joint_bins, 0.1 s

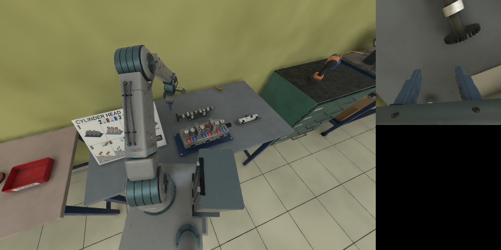R joints 82 44 -13 93 18 45 -104, 60 -556 116, 6 0 -100, 0 100 0, 50. Torso joints 604. Base. Head -89 54. Camera -75 77 766, 1 -58 -81, -100 -2 0

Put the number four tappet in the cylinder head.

119 133 127 123 128 127 141 116 128 128 128 128 128 128
